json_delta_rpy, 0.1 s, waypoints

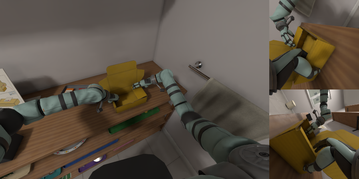R 566 -160 919, 35 37 -86, -8 93 37, 55, tips 13 6 105, 18 77 105, 4 71 105. L 512 23 880, 28 14 -95, -21 97 8, 3, tips 13 -28 103, 18 -43 105, 4 -44 104. Base. Head -13 43. Camera 114 -19 1420, 66 -17 -74, -23 -97 2

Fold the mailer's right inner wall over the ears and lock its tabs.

{"right": {"position": {"x": -2.9, "y": -3.4, "z": -16.0}, "rotation": {"roll": -16.9, "pitch": -2.3, "yaw": 6.4}, "grip": 0.64, "thumb": {"thumb_x": 0.1, "thumb_y": 4.8, "thumb_z": 0.0}, "index": {"index_x": 0.1, "index_y": -0.1, "index_z": 0.0}, "middle": {"middle_x": 0.1, "middle_y": 0.3, "middle_z": 0.0}}, "left": {"position": {"x": 0.4, "y": 0.4, "z": 0.8}, "rotation": {"roll": 0.1, "pitch": -0.3, "yaw": -0.2}, "grip": 0.00, "thumb": {"thumb_x": 3.8, "thumb_y": -34.7, "thumb_z": -19.3}, "index": {"index_x": -2.9, "index_y": 28.1, "index_z": -19.4}, "middle": {"middle_x": -0.2, "middle_y": 12.7, "middle_z": -8.3}}, "base": {"forward": 0.0, "left": -0.4, "turn_left": 0.0}, "head": {"pan": 0.3, "tilt": 0.0}}
